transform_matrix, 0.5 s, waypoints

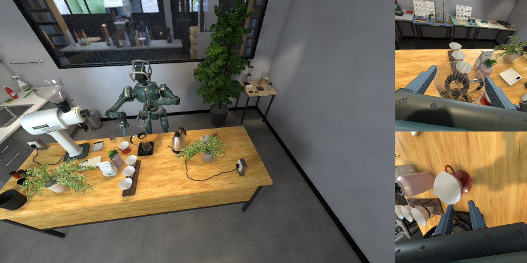R 558 -217 166, 48 -5 -88, -88 -1 -48, 30. L 633 19 366, 84 -34 -43, -39 -92 -1, 96. Base. Camera 1735 400 1274, -70 10 -70, 14 99 0
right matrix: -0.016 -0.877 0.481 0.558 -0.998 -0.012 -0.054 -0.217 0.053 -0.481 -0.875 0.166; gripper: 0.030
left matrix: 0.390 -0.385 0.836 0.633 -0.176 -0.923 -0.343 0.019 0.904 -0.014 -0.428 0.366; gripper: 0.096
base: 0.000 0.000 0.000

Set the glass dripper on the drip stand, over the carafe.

right matrix: -0.134 -0.896 0.423 0.561 -0.991 0.115 -0.069 -0.226 0.013 -0.428 -0.904 0.168
left matrix: 0.390 -0.385 0.836 0.633 -0.176 -0.923 -0.343 0.019 0.904 -0.014 -0.427 0.366; gripper: 0.088
